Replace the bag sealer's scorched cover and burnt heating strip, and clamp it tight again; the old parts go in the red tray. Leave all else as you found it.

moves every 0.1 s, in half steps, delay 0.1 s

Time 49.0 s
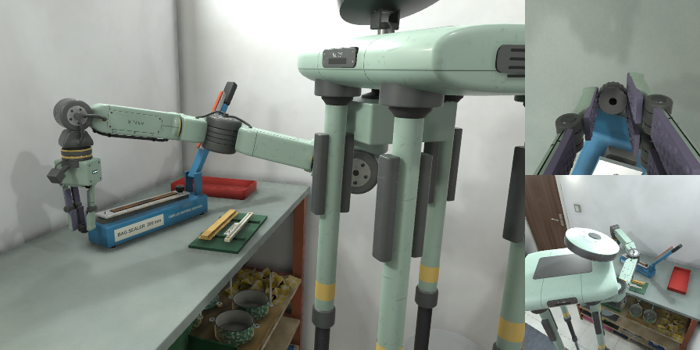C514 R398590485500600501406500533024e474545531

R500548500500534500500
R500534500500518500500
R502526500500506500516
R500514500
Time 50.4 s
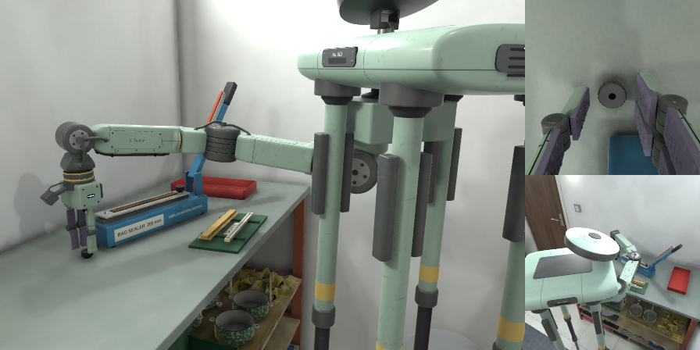C514 R398599485500600500421500562040e473549533

R509404515500528500500
R518408527500532500500
R527434548500544500500
R534464562500558500500
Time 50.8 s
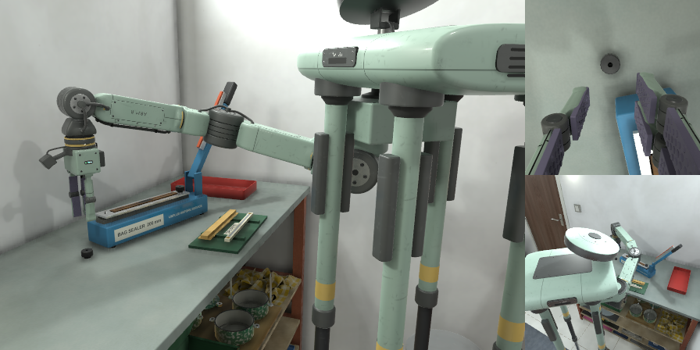C514 R400579488500600500436500577040e476539533

R541488576500566498500
R547496584500566498500
R552500589498564500500
R552500589498560500500
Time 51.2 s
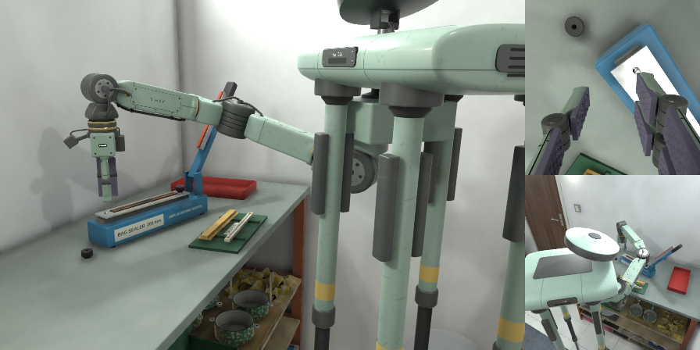C514 R409574504500600500477499597040e483535550

R553502594500560498500e556502580
R553502592500560498500
R551502591499560498500
R553500594499560498500
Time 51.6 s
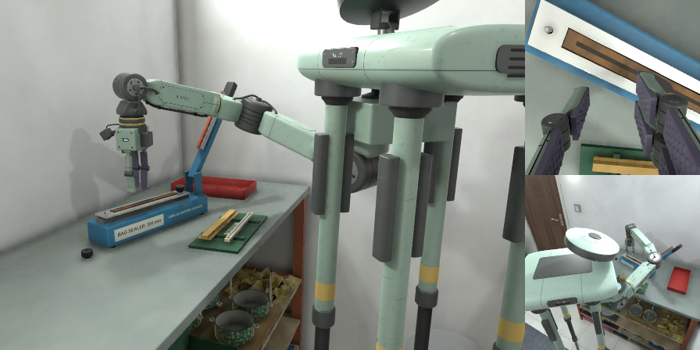C514 R420574523499600500522500597040e496535568

R553500592500560498500
R551500591500560498500
R548500586500556500500
R546500582500552500500
